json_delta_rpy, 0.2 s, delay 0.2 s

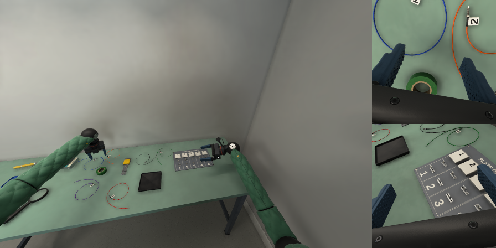R 768 -231 129, 28 90 -34, 96 -29 0, 110. L 912 518 83, 13 14 -98, 42 -91 -7, 75. Base. Camera 153 -13 758, 85 -14 -52, -16 -99 0

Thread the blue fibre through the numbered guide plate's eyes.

{"left": {"position": {"x": 2.4, "y": 13.4, "z": 7.1}, "rotation": {"roll": 2.0, "pitch": -6.2, "yaw": 7.8}, "grip": 0.82}}
